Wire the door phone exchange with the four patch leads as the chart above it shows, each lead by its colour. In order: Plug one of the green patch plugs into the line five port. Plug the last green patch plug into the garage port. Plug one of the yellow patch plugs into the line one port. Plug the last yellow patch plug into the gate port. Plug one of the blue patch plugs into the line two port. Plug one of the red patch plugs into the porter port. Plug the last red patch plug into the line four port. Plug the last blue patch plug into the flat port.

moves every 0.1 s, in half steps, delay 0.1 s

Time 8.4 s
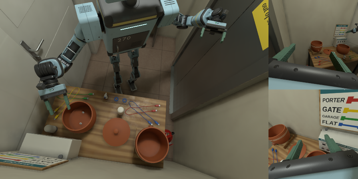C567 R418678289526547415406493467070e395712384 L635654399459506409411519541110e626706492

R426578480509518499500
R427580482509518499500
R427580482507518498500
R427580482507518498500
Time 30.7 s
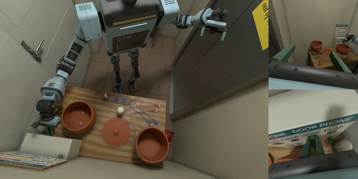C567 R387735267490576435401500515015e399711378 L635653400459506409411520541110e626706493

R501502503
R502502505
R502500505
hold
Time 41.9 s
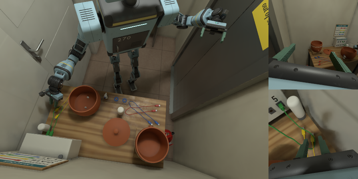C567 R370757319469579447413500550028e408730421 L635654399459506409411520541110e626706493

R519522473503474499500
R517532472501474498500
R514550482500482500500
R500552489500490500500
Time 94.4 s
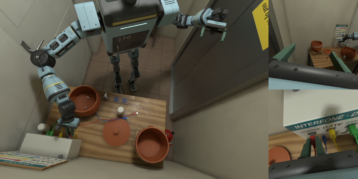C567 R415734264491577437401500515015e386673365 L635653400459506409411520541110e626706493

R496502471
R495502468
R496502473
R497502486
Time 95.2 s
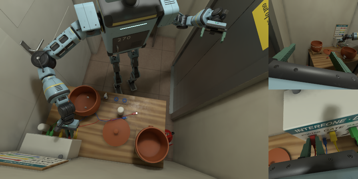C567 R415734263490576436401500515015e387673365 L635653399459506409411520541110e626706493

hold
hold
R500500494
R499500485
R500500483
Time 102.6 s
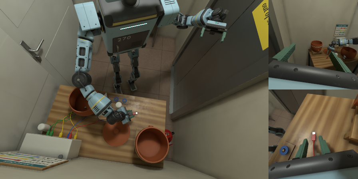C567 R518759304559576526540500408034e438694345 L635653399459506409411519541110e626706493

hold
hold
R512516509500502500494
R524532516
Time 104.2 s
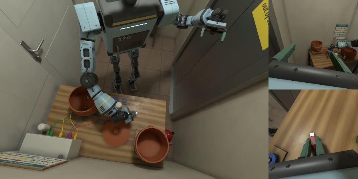C567 R523771308559577524537500407015e444700348 L635654399459506409411519541110e626706493

R490412494500508500500
R488400491501512498500
R478404485500522500500e432448488
R465418480502532501500e427450495
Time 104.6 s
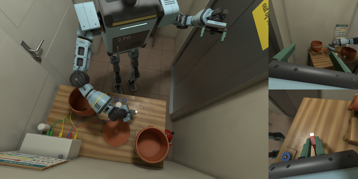C567 R520751305562577516526500404015e430690345 L635653399459506409411520541110e626706493

R454434476502544501500
R447448471500556500500
R442454467500560500500
R438458465503560499500
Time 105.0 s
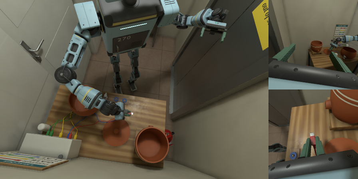C567 R509738299563577491487499401015e413681347 L635653399459506409411519541110e626706493

R437460465502562501500
R434460466500562500500
R431462467500562500500
R428468465502562501500
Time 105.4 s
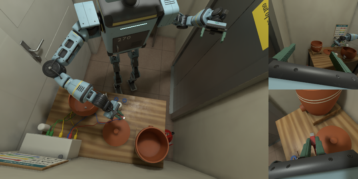C567 R494729292553577464444500417015e401674352 L635653399459506409411520541110e626706493

R418472464502562501500
R409478464500562500500
R400486465500562500500
R395492468502562501500e473488520
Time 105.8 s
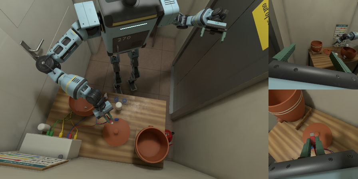C567 R474724284531577444413500451015e394672357 L635653399459506409411520541110e626706493

R392494469502562501500e478486517
R391496471500562500500e483492515
R387500475499562502500e484494513
R389502482499558502500
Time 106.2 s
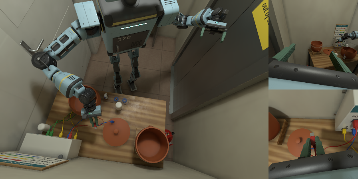C567 R447724278499577436400500501015e389670361 L635654399459506409411519541110e626706493

R390496490500538500500
R392496497500518500500
R394502508
R395502515500502500500
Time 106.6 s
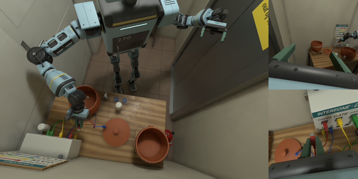C567 R426723277490577436401500515015e381667369 L635653399459506409411520541110e626706493

R395498515
R395500515
R395500517
R397502518
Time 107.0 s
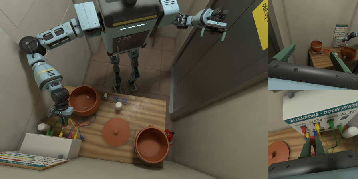C567 R402723281490576436401500515015e373660382 L635653399459506409411519541110e626706493

R395502515
R400512515
R426544508
R458578499
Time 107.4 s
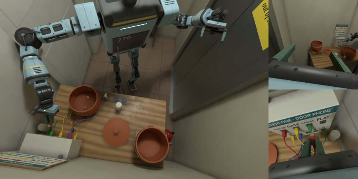C567 R382727284490576436401500515015e370657388 L635653400459506409411520541110e626706493

R481600493
R496602488
R505590482
R509572478
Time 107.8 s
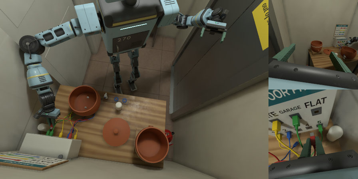C567 R380750280490577436401500515015e374665380 L635653399459506409411519541110e626706493

R507538483e519520473
R502512494
hold
hold
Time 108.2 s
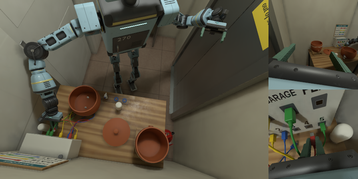C567 R381754279490576436401500515015e377668377 L635654399459506409411519541110e626706493

R507508483
R512514468
R510510474
hold
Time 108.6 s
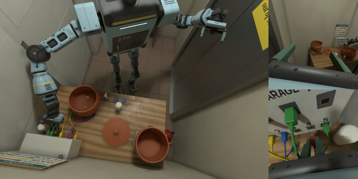C567 R382756275490577436401500515015e379671373 L635654399459506409411519541110e626706493

hold
hold
hold
R501502498
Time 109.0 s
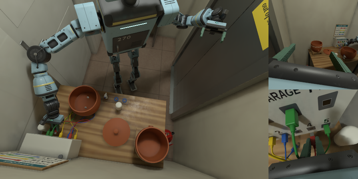C567 R382755275490576436401500515015e380671373 L635653399459506409411520541110e626706493

R498502489
R495500479
R496498477
R497498480
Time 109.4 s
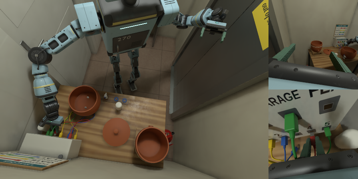C567 R382756271490577436401500515015e382672371 L635653399459506409411520541110e626706493

R496500481
R496502477
R497502475
R496502471
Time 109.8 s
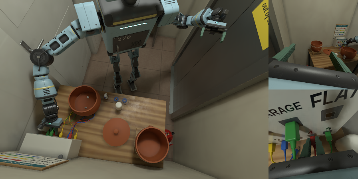C567 R381755268490577437401500515015e384674369 L635653400459506409411520541110e626706493

R496502473
R495502474
R498502484
R499502497
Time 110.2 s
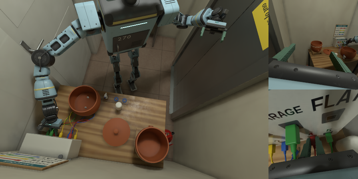C567 R381755268490577437401500515015e384674368 L635653400459506409411520541110e626706493

R499502502
R500502504
hold
hold
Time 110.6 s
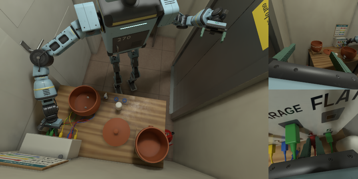C567 R381755268490576436401500515015e383673369 L635653399460506409411520541110e625706493

R501502498
R500500496503500499511
R500500496
hold
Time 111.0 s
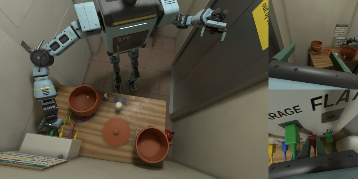C567 R381755268491577437401500515026e384674369 L635654399459506409411519541110e626706493

hold
R500498500
R501478515
R500454532500500500494
R487444555
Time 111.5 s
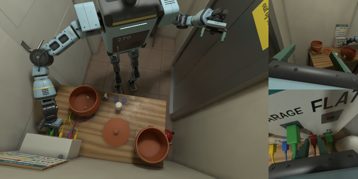C567 R381752270491577437401500515026e380670373 L635654399459506409411519541110e626706493

R476444572500502500500
R487432568500504500500
R510420551502506501500
R542430536506514502500
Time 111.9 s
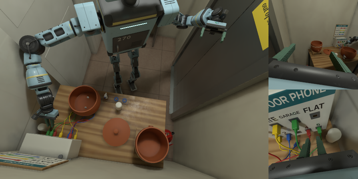C567 R378737284489577437401500517020e371659387 L635653399459506409411520541110e626706493

R570450525509524505500
R587476513510530506500
R595496505510532506500
R598506502510532506500
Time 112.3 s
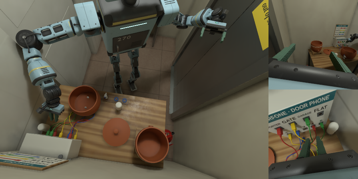C567 R394728288476580445406495535020e374661381 L635654399459506409411519541110e626706493

R601506501512534507500e557538415
R600508502512534507500e569534411
R598508502512534509500
R596516507512536509500
